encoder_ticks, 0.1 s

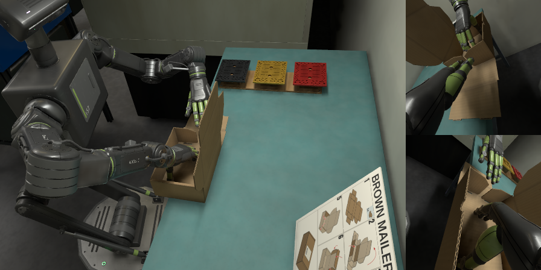R joints -56 131 30 126 82 -13 10, 383 -150 865, 2 2 -100, 46 89 3, 96, tips 15 -10 122, 21 106 124, 4 106 125, -13 107 122, -28 105 102. L joints 34 30 -24 107 77 -88 -38, 430 101 877, 2 -14 -99, -14 98 -14, 30, tips 56 -104 74, 26 -143 97, 4 -154 102, -18 -144 98, -39 -121 88. Torso joints 374. Base. Camera 579 -836 1690, -11 71 -69, 99 5 -11
1414,3538,2391,3478,2979,1897,2163,96,15,-10,122,21,106,124,4,106,125,-13,107,122,-28,105,102,2432,2385,1774,3267,2921,1045,1617,30,56,-104,74,26,-143,97,4,-154,102,-18,-144,98,-39,-121,88,374,0,0,2048

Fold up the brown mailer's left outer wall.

1393,3544,2389,3468,2969,1898,2169,96,20,-8,123,21,106,124,4,112,126,-13,107,121,-28,105,102,2431,2394,1782,3265,2932,1040,1611,30,56,-104,74,26,-143,97,5,-154,101,-17,-144,97,-40,-123,85,374,0,0,2048
